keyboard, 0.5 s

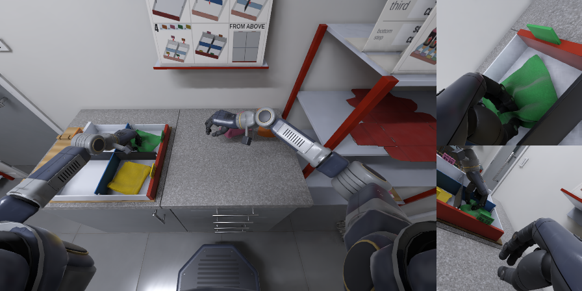R -26 496 453, -44 88 16, -83 -47 31, 7, tips 15 36 125, 23 58 126, 7 57 126, -10 40 66, -21 39 60. L -384 597 457, -5 99 15, -25 13 -96, 5, tips 16 -39 122, 23 -59 124, 6 -60 123, -10 -40 64, -21 -39 58. Base. Head 0 52. Camera 633, 0 79 61, 100 0 0

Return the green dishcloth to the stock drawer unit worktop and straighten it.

R> x1 L> thumb -2 10 5 index 0 -4 3 middle 0 -3 2 ring 0 0 -5 little 0 0 -4
